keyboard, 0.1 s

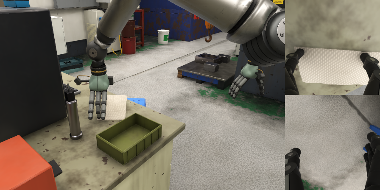R 506 438 936, 0 100 0, -100 0 -7, 126, tips 0 -75 145, 23 74 147, 0 74 147, -23 74 147. L -168 428 778, 0 100 -1, 0 1 100, 113, tips 0 66 145, 23 -103 129, 0 -65 147, -23 -100 131. Camera 1145, 0 43 90, 100 0 0

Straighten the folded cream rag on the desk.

L> w2 e4 x4
